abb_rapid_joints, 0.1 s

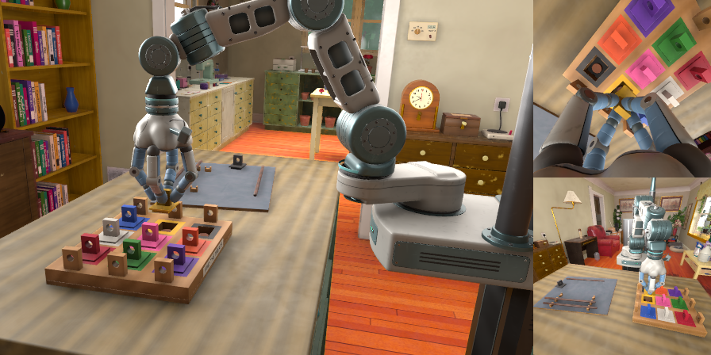R joints -30 13 22 96 -1 62 16, 586 207 103, 0 0 -100, 100 4 0, 22, tips 0 -20 157, 11 0 157, 0 20 157, -8 0 157. Torso joints 585. Base. Camera 230 978 396, 19 -94 -29, -98 -21 4
MoveAbsJ [-30.4,12.8,22.0,95.8,-0.7,62.2,15.9], vmax, fine, tool0;
g_MoveTo 21.7;
Set_thumb [0.0,-20.3,156.5];
Set_index [10.6,0.0,156.5];
Set_middle [0.0,20.4,156.6];
Set_ring [-8.2,0.0,157.2];
Set_torso [585.2];
Set_base [0.0,0.0,0.0];

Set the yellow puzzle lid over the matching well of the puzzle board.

MoveAbsJ [-30.3,13.0,23.1,97.6,-0.7,59.4,15.7], vmax, fine, tool0;
g_MoveTo 7.0;
Set_thumb [0.0,-9.7,152.1];
Set_index [-5.3,-1.0,146.7];
Set_middle [0.0,3.8,148.3];
Set_ring [8.8,-1.0,147.2];
